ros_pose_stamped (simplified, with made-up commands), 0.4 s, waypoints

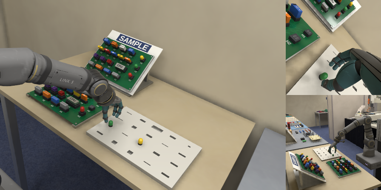R 501 -33 41, 0 0 -100, 100 0 0, 36, tips 13 15 105, 20 63 105, 5 63 106. Base. Camera -52 -471 581, 74 43 -52, 57 -81 14
pose: {position: {x: 0.5007, y: -0.0330, z: 0.0407}, orientation: {x: 0.708, y: 0.706, z: 0.001, w: 0.002}}
gripper: {position: 0.0356}
thumb: {thumb_x: 0.0126, thumb_y: 0.0153, thumb_z: 0.1046}
index: {index_x: 0.0198, index_y: 0.0634, index_z: 0.1053}
middle: {middle_x: 0.0054, middle_y: 0.0635, middle_z: 0.1057}
base: {forward: 0.0000, left: 0.0000, turn_left: 0.000}

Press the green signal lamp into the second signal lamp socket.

pose: {position: {x: 0.5002, y: -0.0338, z: 0.0233}, orientation: {x: 0.708, y: 0.706, z: 0.001, w: 0.002}}
gripper: {position: 0.0238}
thumb: {thumb_x: 0.0126, thumb_y: 0.0213, thumb_z: 0.1046}
index: {index_x: 0.0198, index_y: 0.0584, index_z: 0.1053}
middle: {middle_x: 0.0054, middle_y: 0.0575, middle_z: 0.1057}
base: {forward: 0.0001, left: 0.0000, turn_left: 0.000}
